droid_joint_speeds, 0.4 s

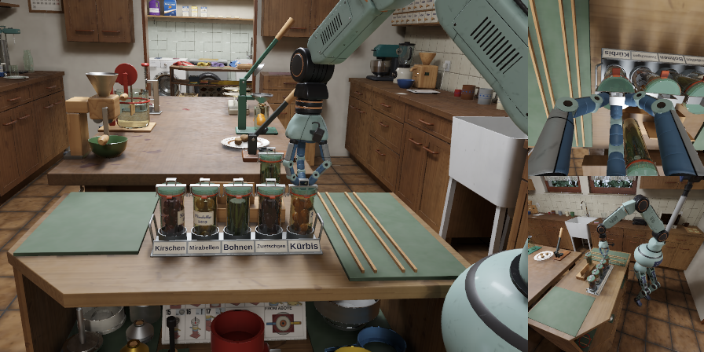R joints 111 42 88 13 57 -43, -205 -524 154, 7 2 -100, 24 -97 0, 11, tips 0 -18 144, 15 12 145, -3 2 145. Torso joints 268. Base. Camera 646 -57 465, -79 -53 -30, -57 82 3

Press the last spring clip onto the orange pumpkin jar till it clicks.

[0.01, -0.06, -0.01, -0.01, 0.07, 0.01, 1.00, 0.000, 0.000, 0.000, 0.000, 0.000, 0.000, 0.000, 0.000, 0.000, 0.000, 0.000, 0.000, 0.000]
